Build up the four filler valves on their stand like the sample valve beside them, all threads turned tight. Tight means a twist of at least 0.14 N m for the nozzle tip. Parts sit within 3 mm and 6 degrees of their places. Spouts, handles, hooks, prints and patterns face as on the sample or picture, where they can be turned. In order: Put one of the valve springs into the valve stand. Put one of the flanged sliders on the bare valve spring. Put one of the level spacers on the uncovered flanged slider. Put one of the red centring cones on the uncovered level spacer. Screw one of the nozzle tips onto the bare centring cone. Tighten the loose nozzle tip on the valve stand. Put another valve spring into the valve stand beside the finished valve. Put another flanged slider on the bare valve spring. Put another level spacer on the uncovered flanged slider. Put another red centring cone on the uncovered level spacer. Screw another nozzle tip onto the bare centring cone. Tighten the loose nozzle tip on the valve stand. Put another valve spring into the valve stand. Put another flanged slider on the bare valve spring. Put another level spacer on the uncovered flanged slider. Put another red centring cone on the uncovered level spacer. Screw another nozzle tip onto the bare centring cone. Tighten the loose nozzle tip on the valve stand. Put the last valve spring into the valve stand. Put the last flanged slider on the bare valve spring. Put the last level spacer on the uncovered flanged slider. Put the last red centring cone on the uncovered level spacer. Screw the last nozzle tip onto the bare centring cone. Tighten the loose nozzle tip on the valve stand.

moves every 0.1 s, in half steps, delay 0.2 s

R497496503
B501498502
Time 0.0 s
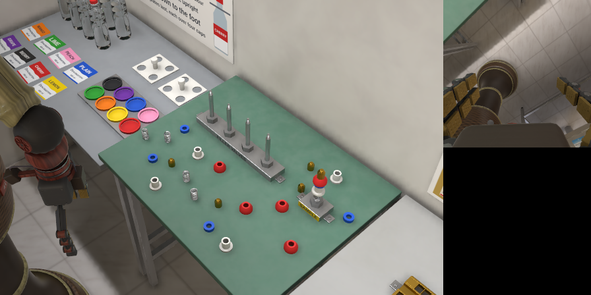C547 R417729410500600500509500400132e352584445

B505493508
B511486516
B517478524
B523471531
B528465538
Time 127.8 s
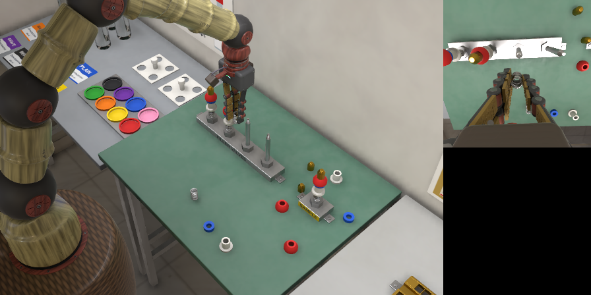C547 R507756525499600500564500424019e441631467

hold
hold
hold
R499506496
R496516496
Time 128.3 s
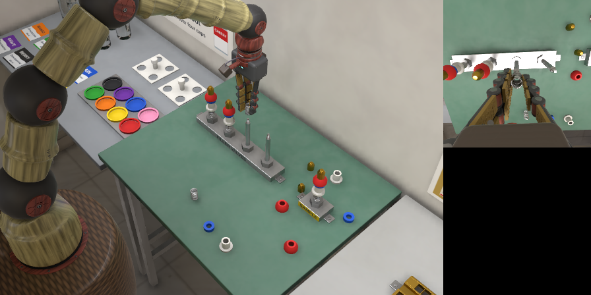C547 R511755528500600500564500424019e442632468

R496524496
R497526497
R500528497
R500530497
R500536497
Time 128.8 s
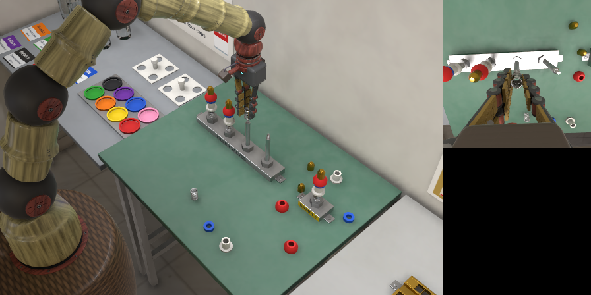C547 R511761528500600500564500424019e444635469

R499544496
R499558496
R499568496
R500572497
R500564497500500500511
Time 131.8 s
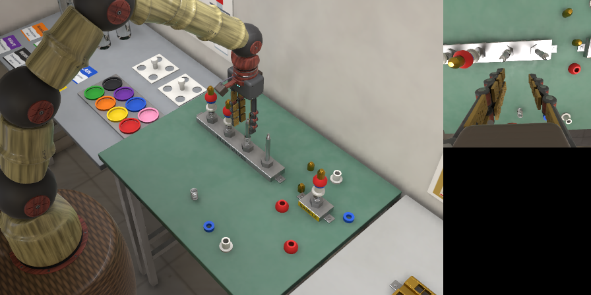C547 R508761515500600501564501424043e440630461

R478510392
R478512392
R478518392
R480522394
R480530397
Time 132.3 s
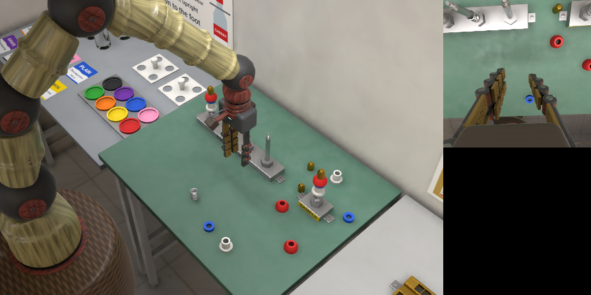C547 R502764484500600501564501424043e434622445

R480534399
R480544402
R481552407
R482562414
R485568425
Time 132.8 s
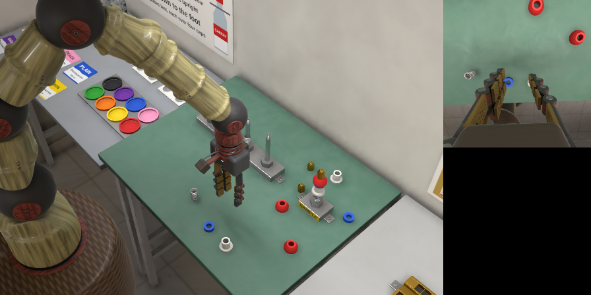C547 R497774457500600501565501424043e435623436

R489560449
R493546470
R497524489
hold
hold
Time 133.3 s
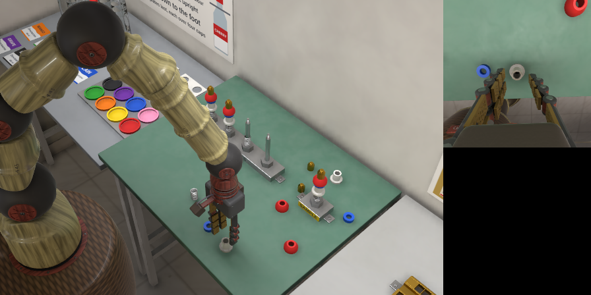C547 R494789443499600501564501424043e443629432

R497496500499500499500
hold
hold
hold
hold
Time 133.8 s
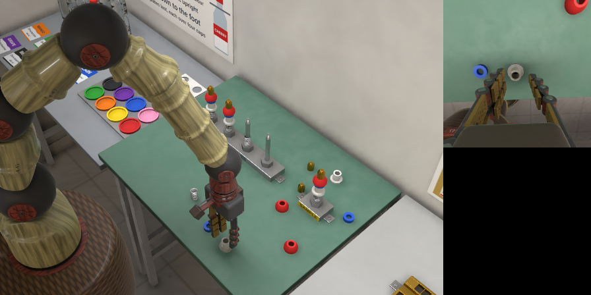C547 R494789443500600500564500424043e442629433

R496498501
hold
hold
R499496501
hold
hold
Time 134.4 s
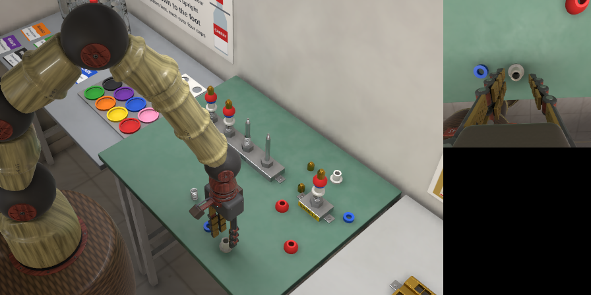C547 R494789443500600500564500424043e442629433

R497522500
R497542503500500500460
R497542503500500500460
R500522500500500500460
R496508499
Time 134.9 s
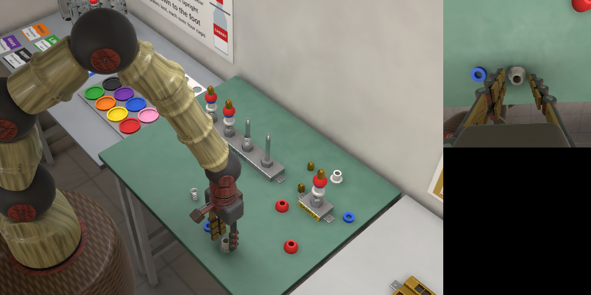C547 R494796444500600500564500424043e447633434

Re517494506
R497496500500500497460
hold
hold
hold
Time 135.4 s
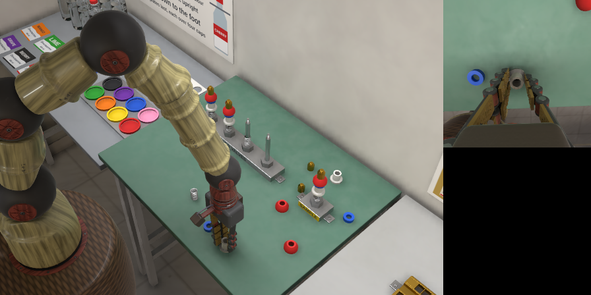C547 R494797443500600500564500424023e449634434

hold
hold
hold
R499478510
R503456525
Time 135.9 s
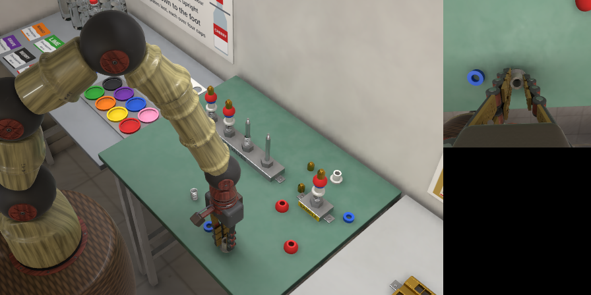C547 R494797444500600500564500424021e449634434

R508438554
R512432578
R516432593
R518436598501500501500
R518440601
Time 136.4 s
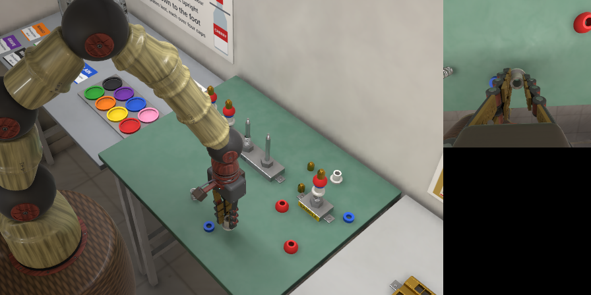C547 R497783459501600499564499423021e441627440

R519442602
R519446602
R520450603
R520452606
R520456606
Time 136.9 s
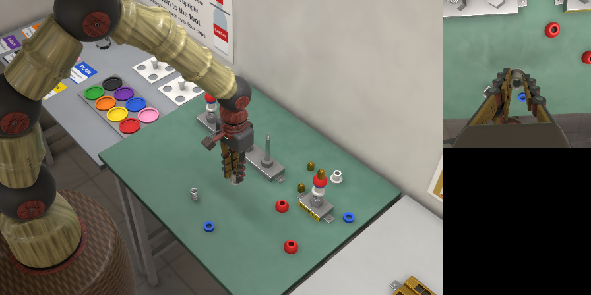C547 R502769485500600499564499423021e437625449

R520458606
R520460606
R520466606
R520474603
R516486585
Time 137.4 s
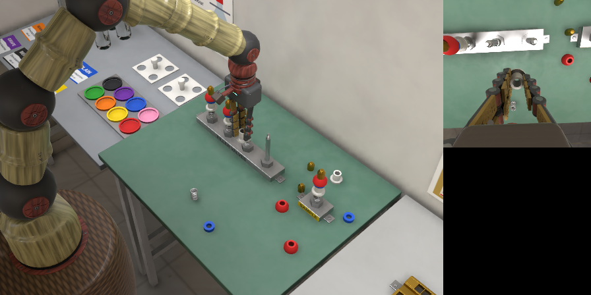C547 R508759514500600499564499423021e440629462

R511494559
R505498528
hold
hold
hold
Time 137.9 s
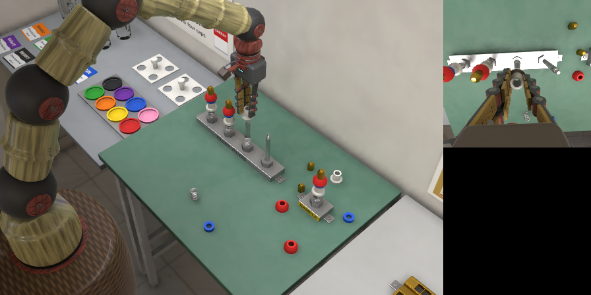C547 R511758528500600500564500423021e443633469

hold
hold
hold
R501496496
hold
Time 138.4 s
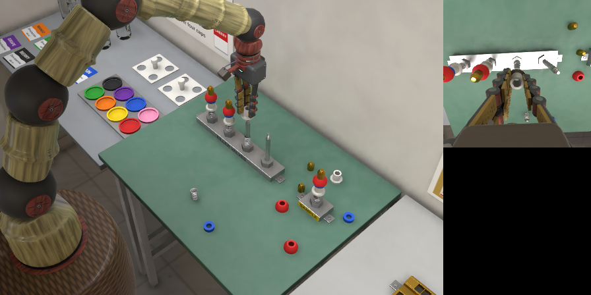C547 R511758528500600500564500423021e443633469

hold
hold
R500508497
R499518496
R499526496
R500528497
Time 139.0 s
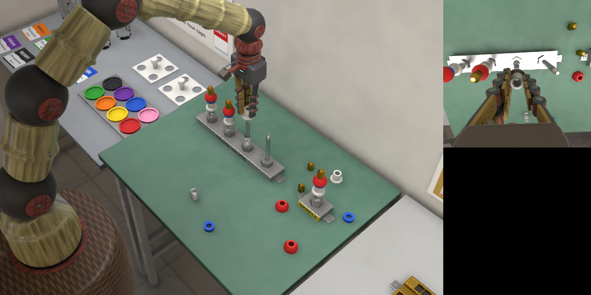C547 R511759528500600500564500423021e444634469

R500536497
R500542497
R499554496
R499560496500500500511
R499548496
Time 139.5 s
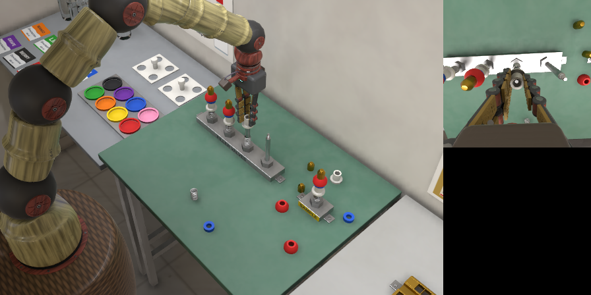C547 R511769528500600500564500423021e447639472

R500528497
R499510496
hold
hold
hold
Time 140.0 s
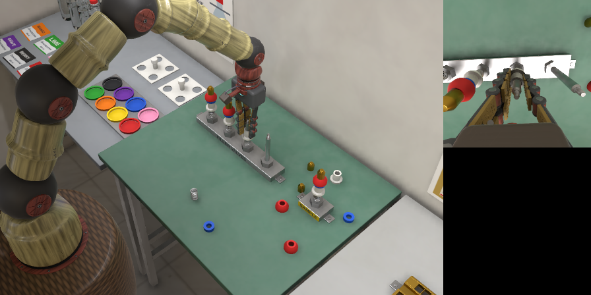C547 R511779528500600499564500423025e449642474

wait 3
R500496497
hold
R499494496
hold
R500496497
R500498497
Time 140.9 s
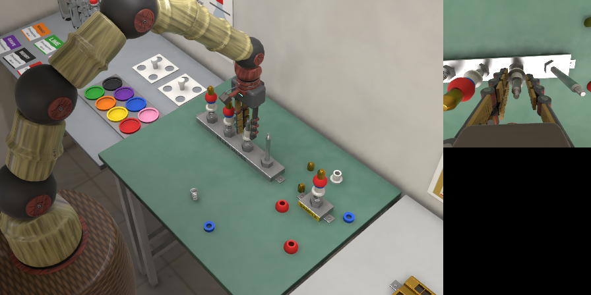C547 R511779528500600500564500423032e449642474

R500494497501500501515
R500476497
R500454497
R500426497
R496412493
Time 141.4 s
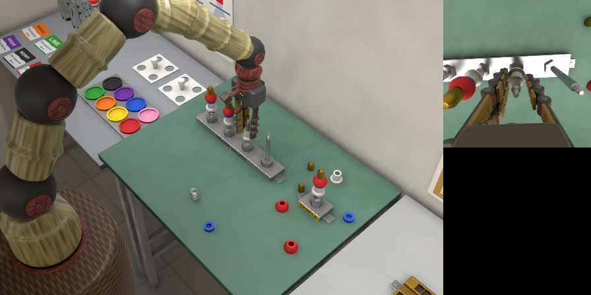C547 R511776528500600500564500423032e448640473

R488430470
R475466440
R465498413
R463510399
R458520395
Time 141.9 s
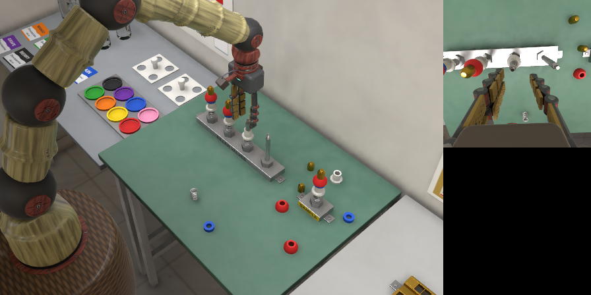C547 R509762522500600500564500424047e442632466

R458528398
R457534399
R460538399
R461542404
R461546404
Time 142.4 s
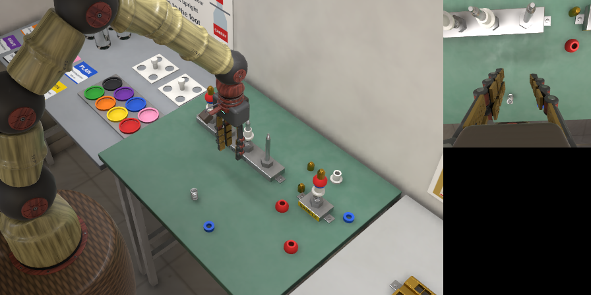C547 R497769494500600501564501423047e435625451

R461548406
R463552408499500499500
R463558411
R465562419
R475556443
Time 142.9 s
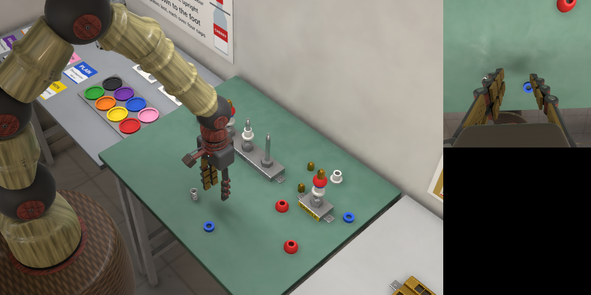C547 R488781472500600501564501423047e435625445

R486544466
R493522484
hold
R497496500
hold
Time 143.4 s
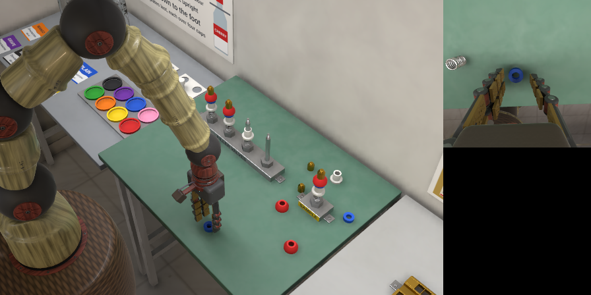C547 R482794458500600501564501423047e440630442

hold
hold
R500498500
hold
hold
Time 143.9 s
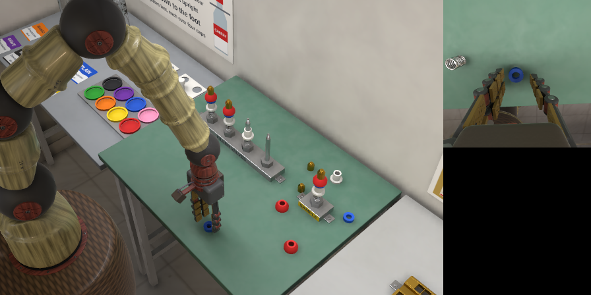C547 R482794459500600500564500423047e440630442

R497498500
hold
hold
R497512500
R499526501500500500460
R499526501500500500460
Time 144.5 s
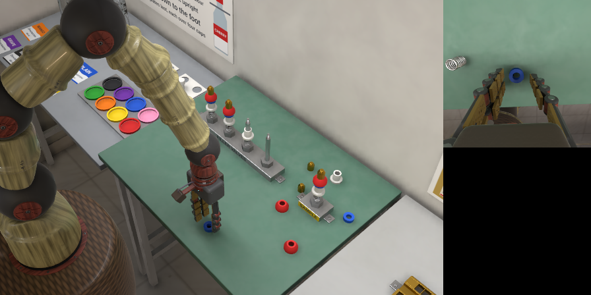C547 R482795459500600500564500423047e441631442

R500514500500500500460
hold
hold
R496496499500500500460
R497498500500500500461
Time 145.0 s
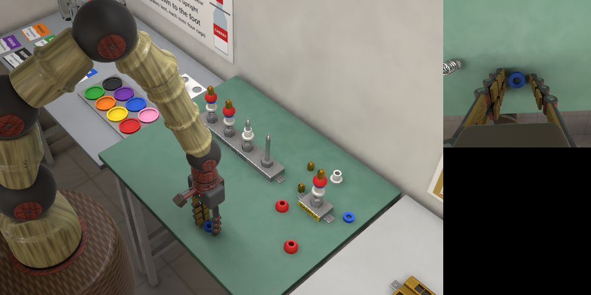C547 R482799459500600500564500423043e444634444

hold
hold
hold
hold
R501482504
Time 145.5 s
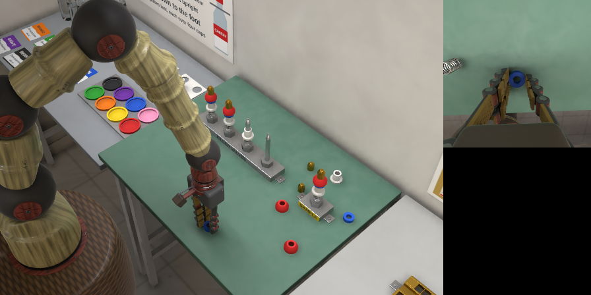C547 R482799459500600500564500423028e444633444

R506464514
R515442538
R522432560
R529430575
R530436579
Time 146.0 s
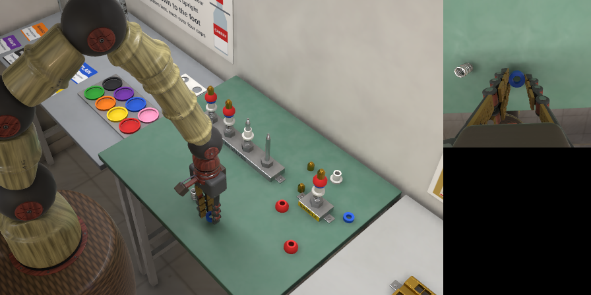C547 R485789466500600500564500423028e438629445

R533440582
R535442581
R535444584
R535448584
R535450587
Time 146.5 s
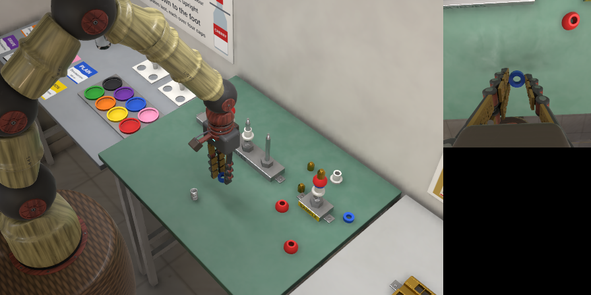C547 R494774488500600499564500423028e436626451

R535452587
R536456588
R537460589
R537466589
R536474585
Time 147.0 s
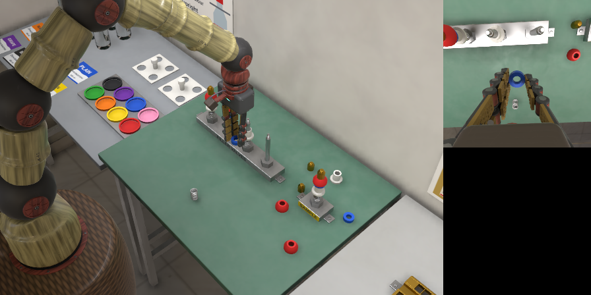C547 R504763512500600499564500424028e439629461

R529484570
R521494547
R510496521
hold
hold
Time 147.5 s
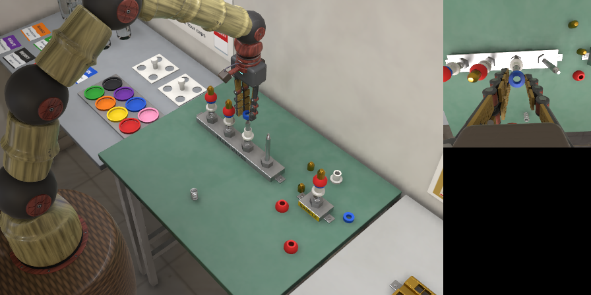C547 R511760528499600499564500423028e444634469

R499498496
hold
hold
hold
R500498494
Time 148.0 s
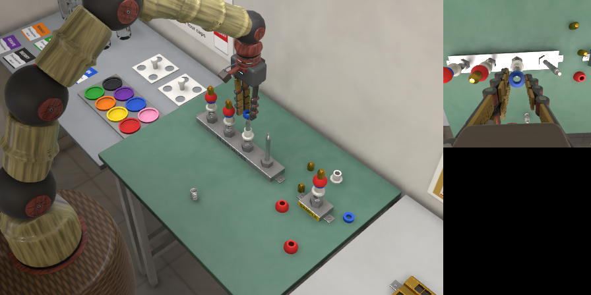C547 R511760528500600500564500423028e444634469

hold
hold
hold
R499506499
R497516497
R499526496
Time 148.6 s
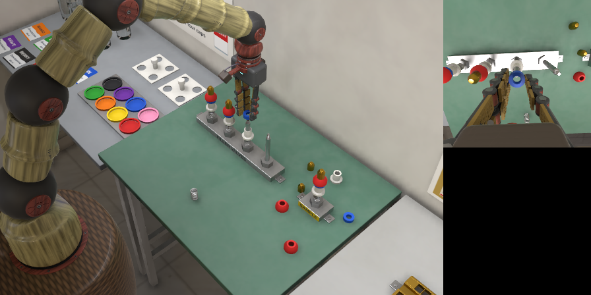C547 R511760528500600500564500423028e444635469

R499530496
R500534497
R500536497501500499510
R499532496
R499524496
